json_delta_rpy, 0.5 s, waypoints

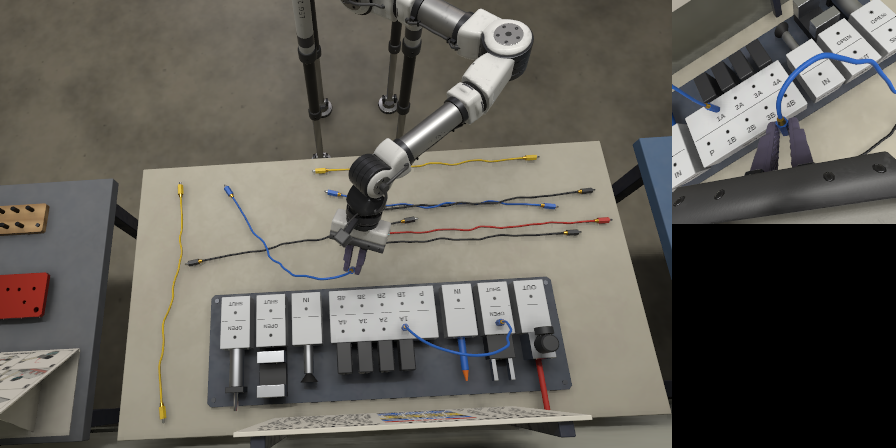R 846 -61 146, 53 -19 -82, -34 -94 -1, 14. Base. Camera 1089 -66 1110, -33 -3 -94, 5 100 -4

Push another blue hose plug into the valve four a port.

{"arm": {"position": {"x": 84.7, "y": -29.3, "z": -36.3}, "rotation": {"roll": -6.3, "pitch": -16.3, "yaw": 17.3}, "grip": 0.00}, "base": {"forward": -0.1, "left": 0.0, "turn_left": 0.0}}
